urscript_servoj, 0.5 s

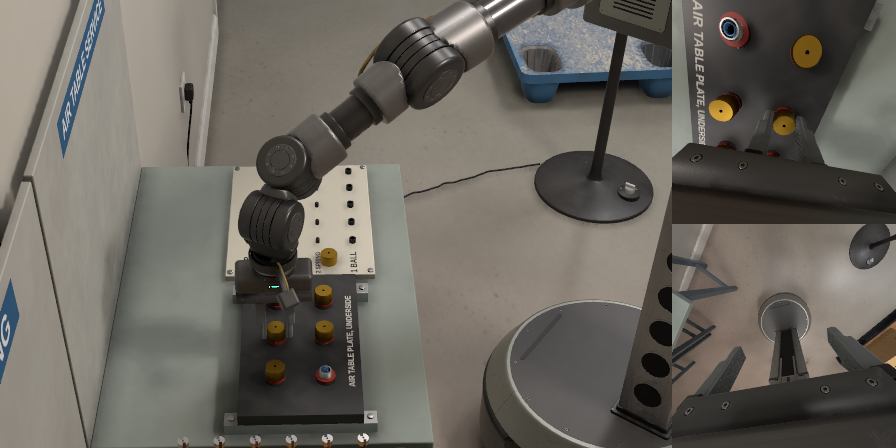R joints 122 10 -84 137 -73 29 -137, 310 -65 1236, 0 0 -100, 0 -100 0, 110. L joints 66 74 -137 30 -31 49 -151, 245 867 915, 0 0 -100, 76 65 0, 28. Torso joints 870. Camera -546 1775 2088, 47 -62 -63, -80 -60 1
servoj([2.1298, 0.1728, -1.4719, 2.3875, -1.2670, 0.5060, -2.3888]) # right
rq_move(0) # right
servoj([1.1443, 1.2879, -2.3851, 0.5176, -0.5389, 0.8537, -2.6387]) # left
rq_move(191) # left
set_torso([0.870])

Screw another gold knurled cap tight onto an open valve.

servoj([2.1308, 0.1729, -1.4721, 2.3845, -1.2678, 0.5078, -2.3919]) # right
servoj([1.0534, 1.2571, -2.2538, 0.4211, -0.6387, 0.8802, -2.2273]) # left
rq_move(156) # left
